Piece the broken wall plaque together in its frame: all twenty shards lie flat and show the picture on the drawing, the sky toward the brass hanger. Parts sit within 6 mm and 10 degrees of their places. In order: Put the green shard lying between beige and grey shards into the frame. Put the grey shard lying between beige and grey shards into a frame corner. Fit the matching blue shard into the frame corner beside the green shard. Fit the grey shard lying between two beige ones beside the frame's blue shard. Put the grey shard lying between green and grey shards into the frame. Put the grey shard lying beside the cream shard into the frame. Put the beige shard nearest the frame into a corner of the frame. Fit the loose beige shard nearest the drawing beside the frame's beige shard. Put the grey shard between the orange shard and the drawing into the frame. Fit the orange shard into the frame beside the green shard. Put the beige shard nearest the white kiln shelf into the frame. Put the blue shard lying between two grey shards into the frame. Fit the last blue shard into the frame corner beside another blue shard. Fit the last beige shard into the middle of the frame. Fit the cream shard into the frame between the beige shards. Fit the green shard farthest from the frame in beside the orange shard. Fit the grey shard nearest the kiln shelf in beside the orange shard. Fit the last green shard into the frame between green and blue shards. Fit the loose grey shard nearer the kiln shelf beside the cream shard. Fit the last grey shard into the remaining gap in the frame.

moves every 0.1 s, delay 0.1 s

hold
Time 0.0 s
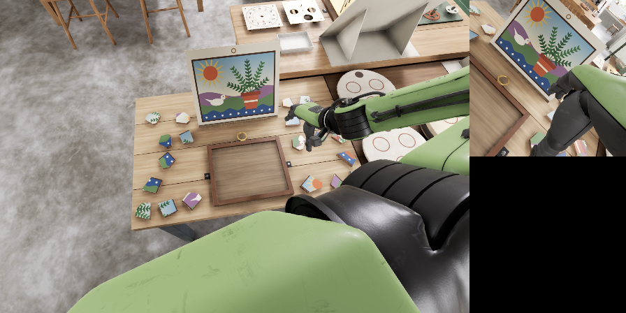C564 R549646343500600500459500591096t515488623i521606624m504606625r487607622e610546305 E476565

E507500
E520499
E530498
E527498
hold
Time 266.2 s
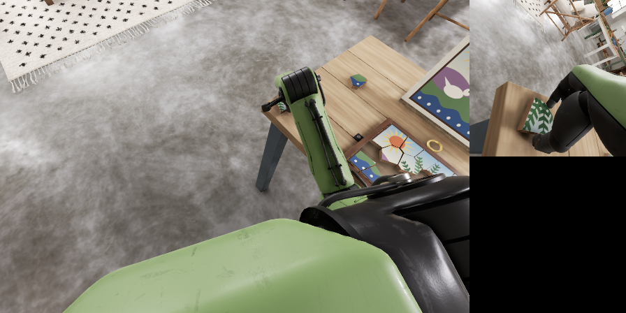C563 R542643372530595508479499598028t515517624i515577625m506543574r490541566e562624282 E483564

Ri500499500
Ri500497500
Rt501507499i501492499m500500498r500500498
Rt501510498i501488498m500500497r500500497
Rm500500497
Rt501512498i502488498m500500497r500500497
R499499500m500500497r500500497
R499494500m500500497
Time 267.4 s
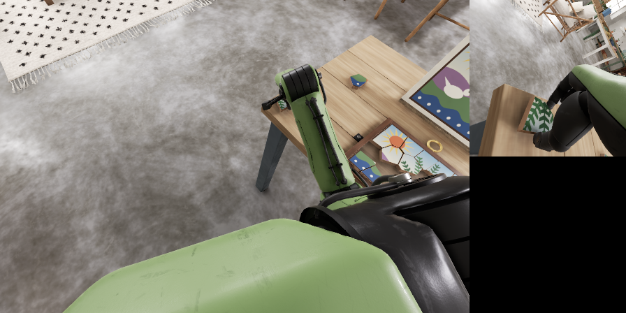C563 R543640372530595511479496598024t515519624i515573625m506543567r490541559e563623282 E483564

R515488502519490496500
R518487501521486493500m500501498r500501498
R520486500520482491500
R521487498518479489500
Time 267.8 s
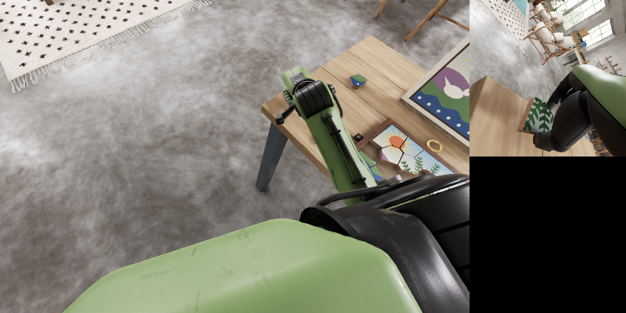C563 R548635374533587538464474590024t515519624i515573625m506544564r490542557e577621273 E483564

R521490496515477487500
R519493495512474486500
R516495494509472485500
R515498493505470484500
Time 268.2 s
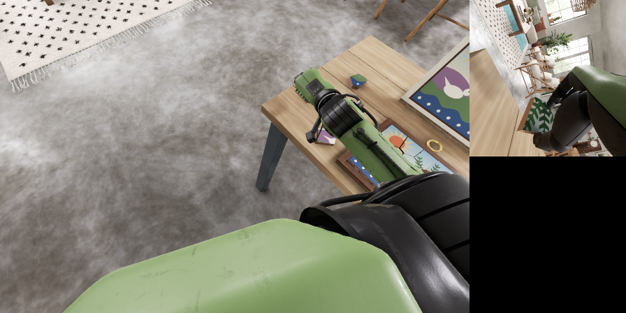C563 R558630373528567569428467561025t515519624i515573625m506544563r490543556e607597266 E483564

R514501492502470484500
R514503491499470484500
R515502490497470485500
R515502489495470485500
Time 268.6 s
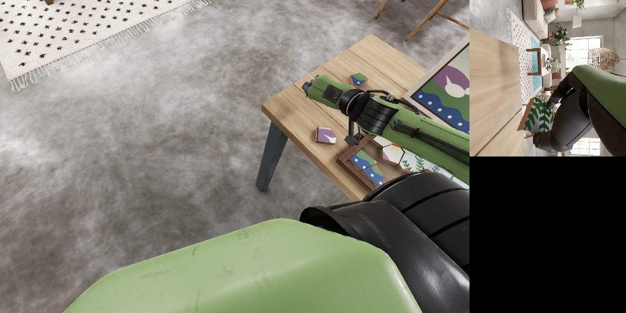C563 R562629371513561578406483528025t515519624i515573625m506544563r490543556e618575272 E483564

R514502490493470485500
R513501491490470486500
R512499492488470486500
R509497494486471486500
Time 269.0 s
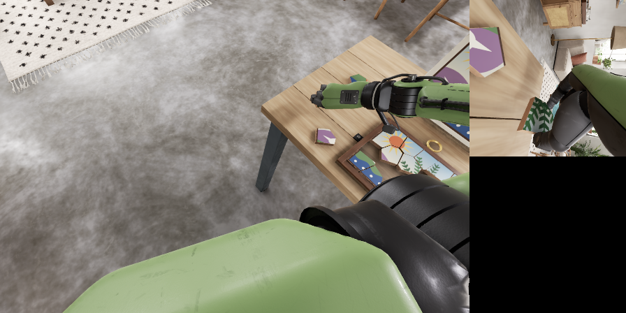C563 R567631366492567573401504486025t515519624i515573625m506544563r490543556e619549287 E483564

R506495495485472487500
R503494495483474488500
R500494496483476489500
R498495497485480491500
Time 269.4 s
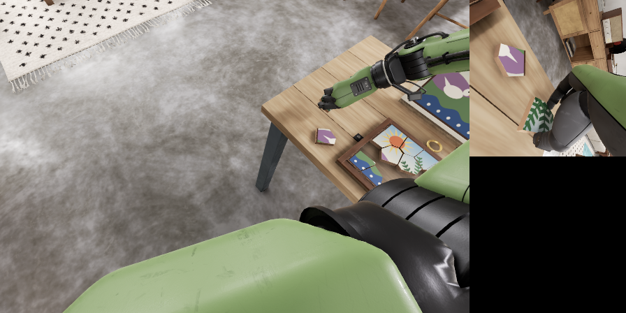C563 R570630363480583552417514445025t515519624i515573625m506544563r490543556e606531307 E483564

R497496498487484493500
R496497498490489495500
R496498498492492496500
hold
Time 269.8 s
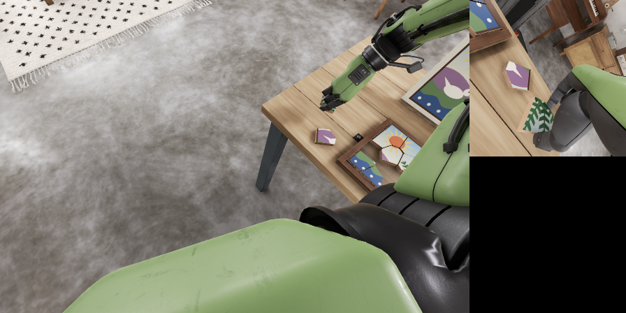C563 R569629360480593530435510425025t515519624i515573625m506544563r490543556e591527320 E483564

hold
R500499500500500500500
hold
B500500499
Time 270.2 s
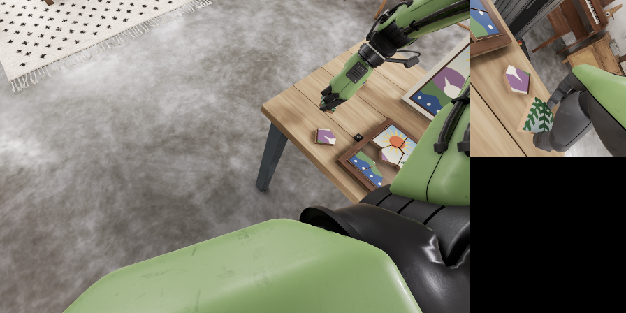C563 R568629360480595525438508422025t515519624i515573625m506544563r490543556e588527322 E483564

R500500500 B500500493
B500500480
B500500465
R502500499 B500500451
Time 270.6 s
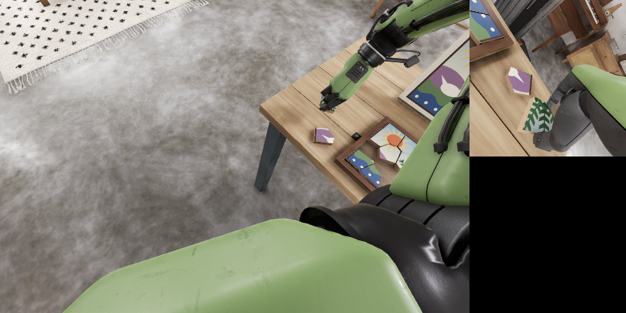C564 R568629360481595525438508422025t515519624i515573625m506544563r490543556e589527322 E483564

B500500441
B500500432
B500500427
B500500423
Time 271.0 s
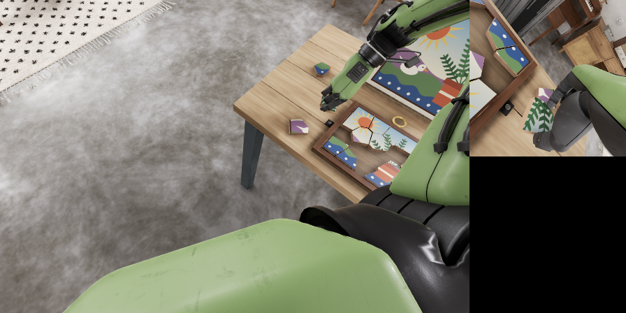C563 R569629360480595525438508422025t515519624i515573625m506544563r490543556e588527322 E483564

B500500423
B501500427
R500500500 B501500433
B500500442
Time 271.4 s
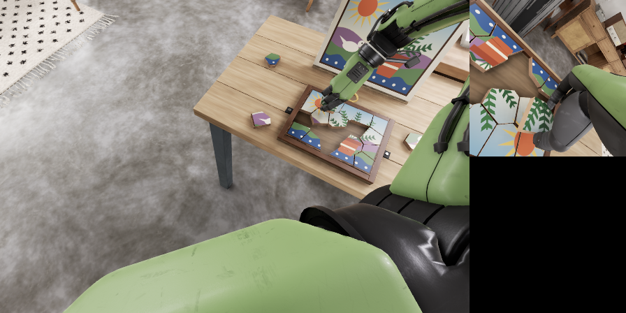C563 R568629360480595526438508422025t515519624i515573625m506544563r490543556e590527320 E483564

B500500453
R499499500 B500500467
R498499500 B500500481
hold
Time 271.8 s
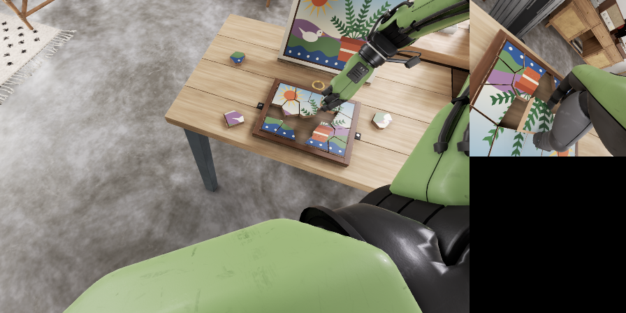C563 R569629360480595526438508422025t515519624i515573625m506544563r490543556e588527322 E483564

R498500501
hold
hold
hold
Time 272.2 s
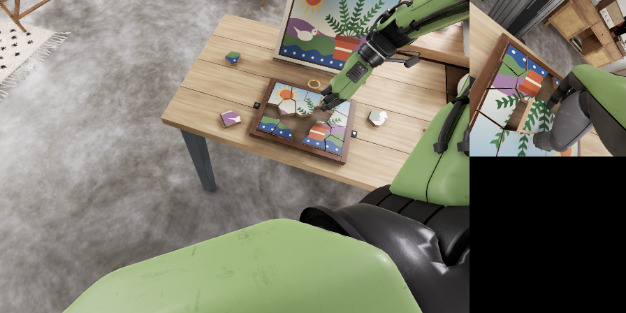C563 R568629360481595526438508422025t515519624i515573625m506544563r490543556e588527322 E483564

hold
R500504500e500504500
R500511500e500511500
R500516500e500516500
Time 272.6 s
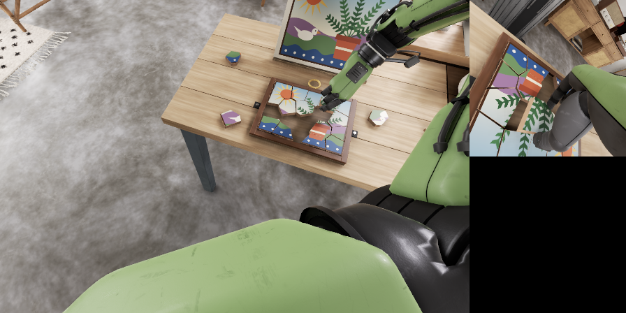C563 R568629360481595526438508422025t515519624i515573625m506544563r490543556e588526322 E483564

R500514501e500514500
R499507500
R499501500
hold
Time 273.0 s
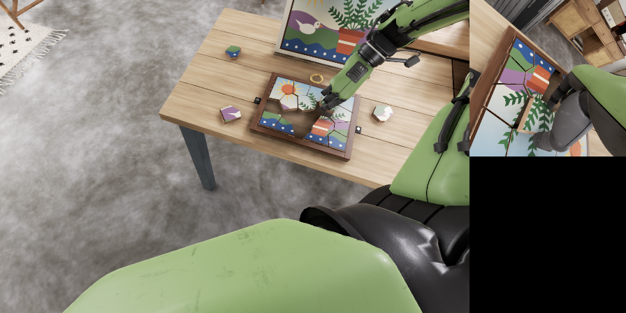C563 R568629360480595525438508422025t515519624i515573625m506544563r490543556e588527322 E483564

hold
hold
R497503497499500499500
R495505495497499498500
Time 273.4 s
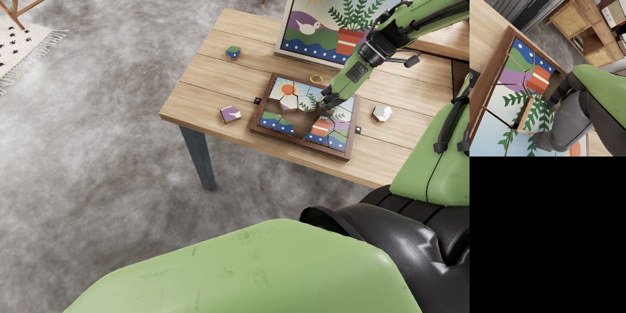C563 R568629360481595525438508422025t515519624i515573625m506544563r490543556e588527322 E483564

hold
R498501499
hold
hold
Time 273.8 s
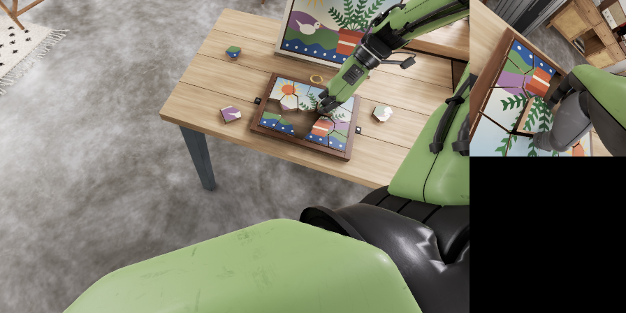C563 R567630359482596523439507421025t515519624i515573625m506544563r490543556e587527323 E483564

R501497501501501501500
R501496501502501502500
R501499500
R500502499501500500500
